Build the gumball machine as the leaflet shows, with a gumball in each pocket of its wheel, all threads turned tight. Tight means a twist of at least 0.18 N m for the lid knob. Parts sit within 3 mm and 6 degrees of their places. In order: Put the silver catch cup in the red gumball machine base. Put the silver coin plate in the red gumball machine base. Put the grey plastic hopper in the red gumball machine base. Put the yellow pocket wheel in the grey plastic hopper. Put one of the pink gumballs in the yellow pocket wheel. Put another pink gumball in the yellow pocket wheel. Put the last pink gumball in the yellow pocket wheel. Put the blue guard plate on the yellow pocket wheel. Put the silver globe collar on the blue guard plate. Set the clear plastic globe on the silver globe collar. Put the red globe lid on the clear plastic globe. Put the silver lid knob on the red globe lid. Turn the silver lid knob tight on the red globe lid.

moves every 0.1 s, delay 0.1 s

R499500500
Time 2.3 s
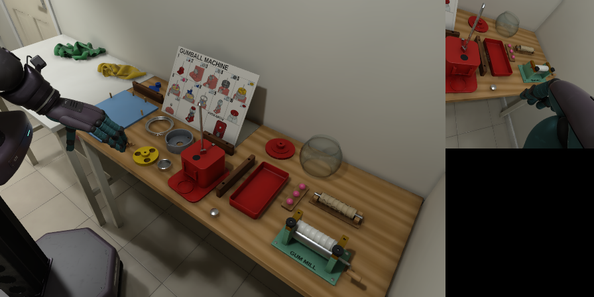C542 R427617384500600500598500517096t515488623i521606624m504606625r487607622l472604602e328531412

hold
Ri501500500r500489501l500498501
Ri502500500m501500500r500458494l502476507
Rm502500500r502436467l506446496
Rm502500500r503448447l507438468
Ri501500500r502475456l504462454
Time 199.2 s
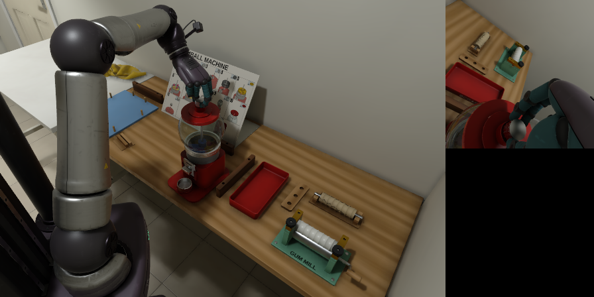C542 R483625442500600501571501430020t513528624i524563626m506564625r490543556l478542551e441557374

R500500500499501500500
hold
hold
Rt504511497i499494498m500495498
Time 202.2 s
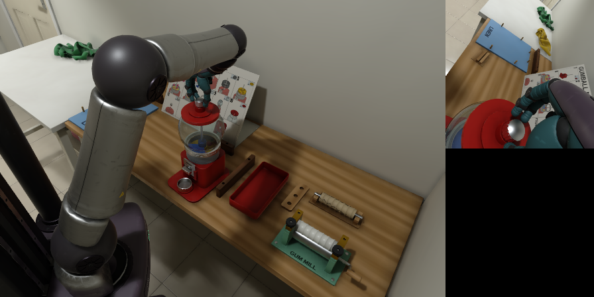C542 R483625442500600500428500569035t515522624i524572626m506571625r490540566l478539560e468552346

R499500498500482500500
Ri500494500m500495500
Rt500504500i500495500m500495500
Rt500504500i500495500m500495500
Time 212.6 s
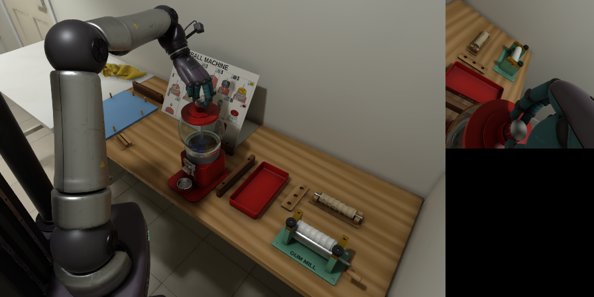C542 R483626442500600500575500433028t514524624i524567625m506567625r490543556l478542551e437557376

R499498498500449500500m500503500r500498507l500499504
R499499498500441500500l500499503
R499499499500438500500t501500500r500500504l500500502
R499499499500438500500
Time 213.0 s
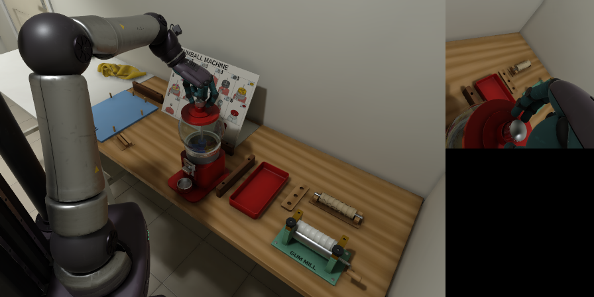C542 R483626442499600499600501497035t514522624i524571625m506572625r490540564l478540556e437548357

R499499499501439500500r500500502l501500502
R499499499501443499500r500500502
R499499498501448499500l500500502
R499499499501453500500
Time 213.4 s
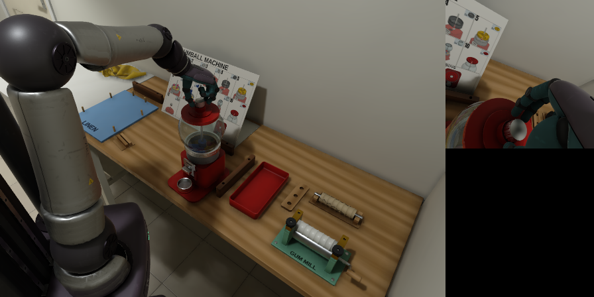C542 R483626442500600499578501563035t515522624i524571625m506572625r490540566l479540558e438545343

R500499499501456500500
R501499499501458500500e514500491
R501499499501458500500l501499501
R502498499501458500500
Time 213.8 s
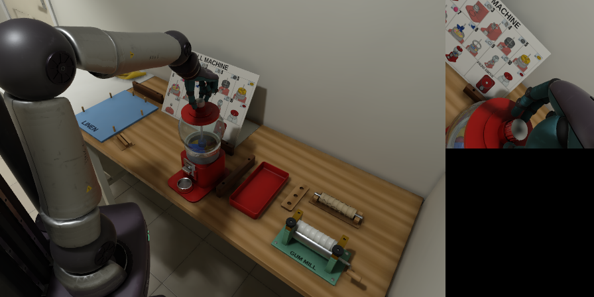C542 R483626442500600499542501591035t515522624i524571625m506572625r490540566l478540559e441544339

R501498500501457501500
R500498500501454501500
R499499499501448501500
R500499499501442500500m501500500
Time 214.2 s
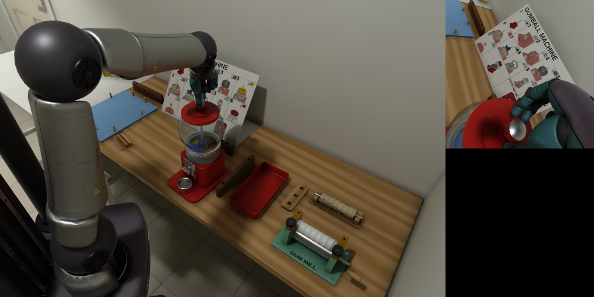C542 R483626442501600499482501598035t515522624i524571625m506572625r490540566l479539560e452546342

R500499499501438500500
R500499499500442501500
R500500498500452501500
R500500498500466501500t500505500i500495500m500495500
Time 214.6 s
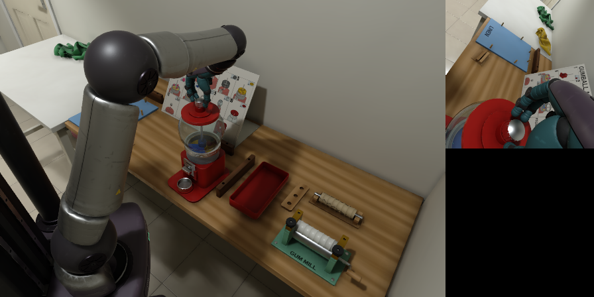C542 R483625443501600500428500569035t515522624i524571625m507572625r490540566l479539560e465551348

R499500498500482500500
R499499498i500495500m500495500
Rt500504500i500495500m500495500
Rt500504500i500495500m500495500
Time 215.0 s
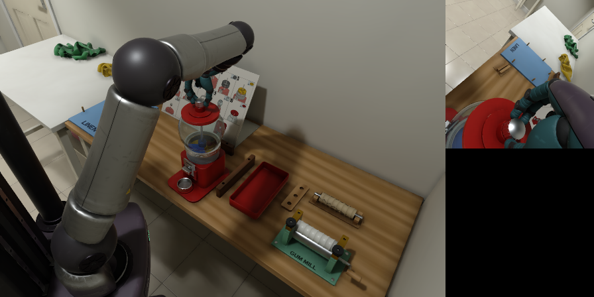C542 R483625442500600501414500551025t515526624i524566625m507567625r490540566l479539560e472555353

R499500499500501500500t500499500i499500500m500495500
R499500498500502500500t500502499i499498499m500499499
R500500498500503500500t501509498i499495498m499497498r500500498l500501499
R500499498500508500500t501514496i499493498m499495497r500500497l500500497
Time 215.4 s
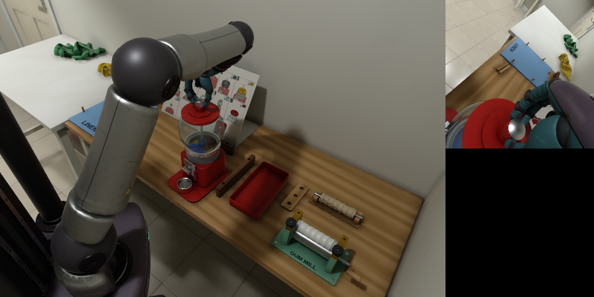C542 R483626442500600500415500553023t515527624i524565625m506564625r490540566l479539560e472555353

R500499499500517500500t501511498i499494499m500496499l501500497
R499499499500529500500m500496499r500500497l501500497
R499499499500543500500t502509498r500500497l501501497
R499500498500554500500
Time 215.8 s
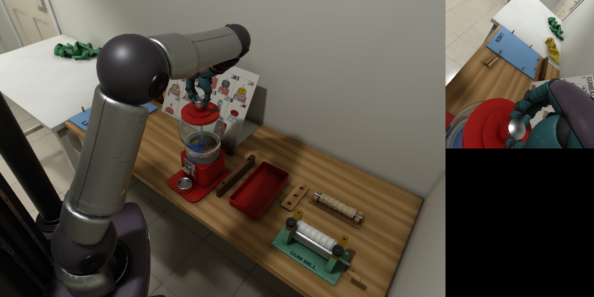C542 R483626442500600500430500571021t514528624i524564626m506564625r490540562l479539556e468553350

R499500498500559499500r500500497l500500498
R499499498500558499500t502510497m500496498l500500498
R499499499501552499500t502512497i499493498m500495498r500500497l500500498
R499499499501546500500t502513497m500494498l500501498
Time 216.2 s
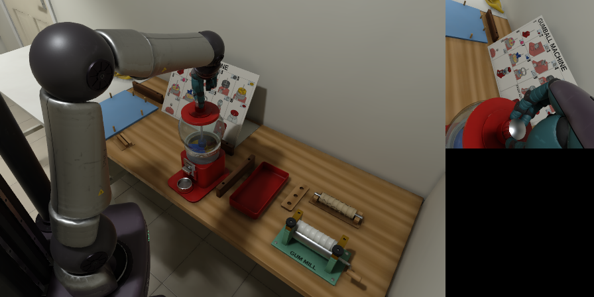C542 R483626442500600499491501600021t514528624i524564626m506564625r491540559l479540553e452546342

R499500499501543500500t502514497i499492498r499501498
R499500499500542500500l500501499e477497500
R498500499500542499500
R498500499499543499500t503514496i499493498r500501499l500501499e482500510
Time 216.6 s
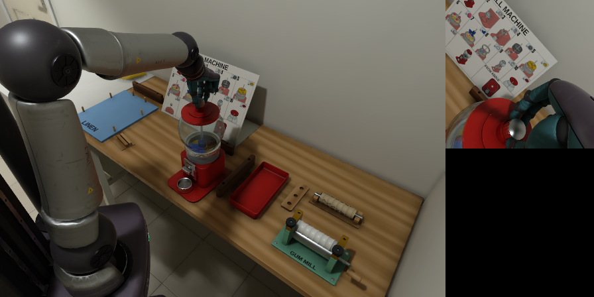C542 R483626442499600500548501587021t513528624i524564626m506564625r490541557l479541552e441544339

R499500500500544499500
R499499500500546499500
R499499500500551499500t504513496r500502499
R500500500499556499500
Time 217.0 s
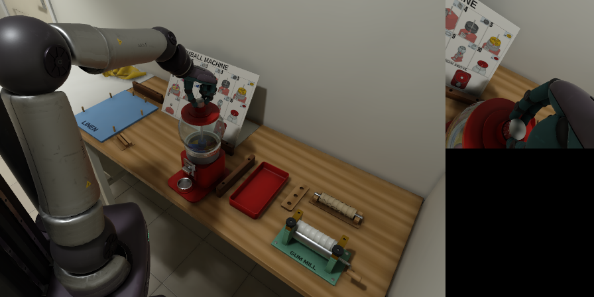C542 R483626442499600500587501549021t513528624i524564626m506564625r490542556l478542551e437545345

R500500500499560499500
R499499500499561499500
R499499500499562499500
R499499500499561500500t505515496
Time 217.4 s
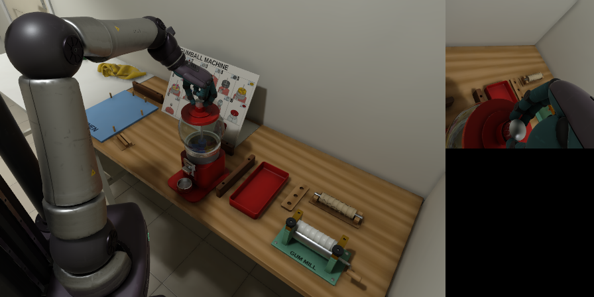C542 R483626442500600501599501488021t513528624i524563625m506563625r490543556l478542551e436548357

R499500500499552500500
R499500500499541500500
R499499500499525500500
R500499500
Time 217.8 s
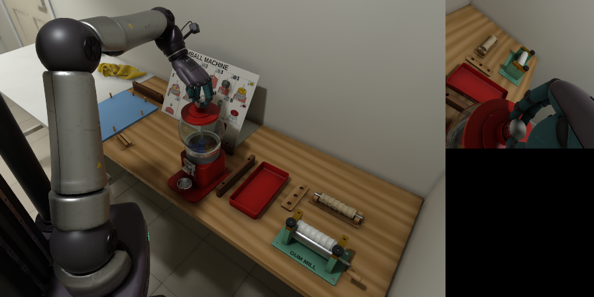C542 R483626442500600500575500434021t514528624i524564625m506564625r490543556l478542551e435556373

hold
hold
R500500500500501501500t504511497i499494498
Rt502504499i500498499m500498499
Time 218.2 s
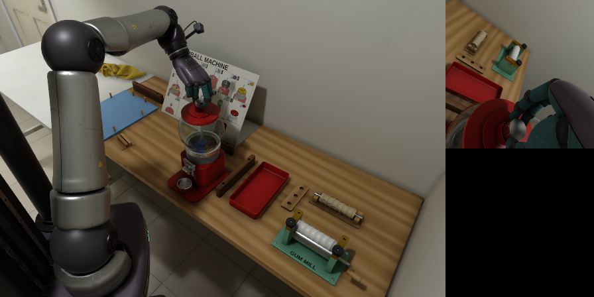C542 R483626442500600500571500429021t514528624i524564626m506564625r490543556l478542551e436558376

Rt500499500i500501500m500501500
R500499500500499500500t500497500i500503500m500503500
R500499499499490500500t500495500i500505500m500505500
R499500499499478500500t501494500i500507500m500507500r500499502l500499501
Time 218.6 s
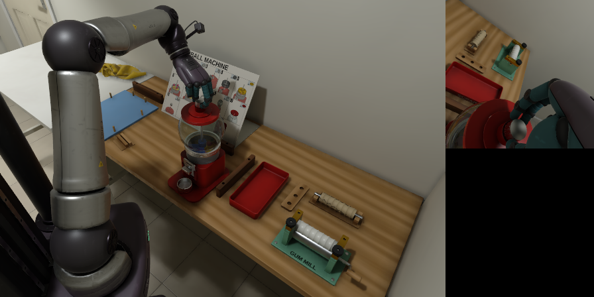C542 R483626442500600500571500429026t513526624i524566625m506566626r490543556l478542551e436558376

R499500498499462501500t501497500i500505500m500505500r500498506l501498505
R499499498500449501500m500502500r500498504l500499504
R499498498500441500500r500497504l500499503
R499499498501438500500i500499500r500498504l501498503
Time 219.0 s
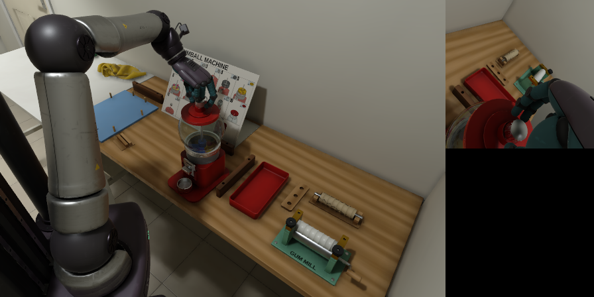C542 R483626442499600499595501469035t514522624i524572625m506572626r490541560l478540555e435552367

R499499499501438500500l501498503
R499499499501439500500
R499499499501444499500r500501502l500500501
R500499498501449499500l500501501
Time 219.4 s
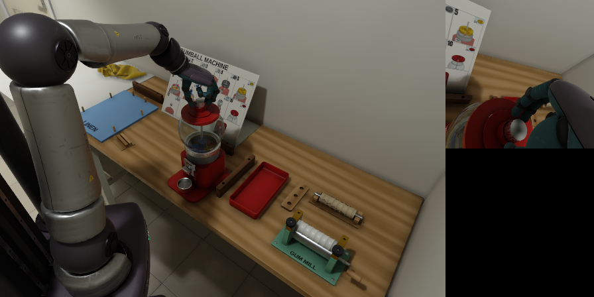C542 R483626442499600499591501542035t514522624i524571625m506572626r490539564l479538558e437546349

R500499499501454499500
R500499499501457500500l500501501
R501499499501458500500r500500501e514499491
R501499499501458500500l500500501
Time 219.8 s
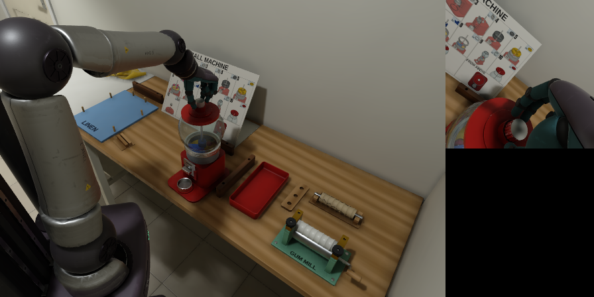C542 R483626442500600499549501587034t514522624i524571625m506572626r490540566l479539559e440544340

R501498499501458500500
R500498499501457500500
R500498499500455500500e532506508
R500499499500448501500
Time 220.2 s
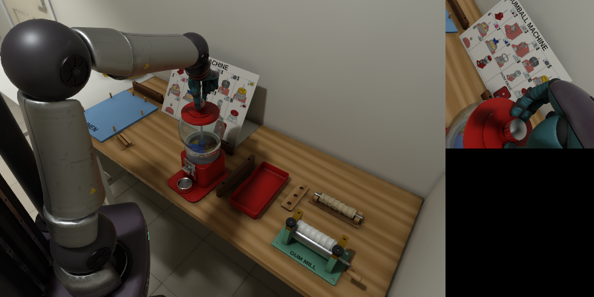C542 R483626442501600499499501600034t514522624i524571625m506572626r490540566l478539560e448545341

R500499499500442501500
R500499499501438501500
R500499499501441501500
R500500498501451501500
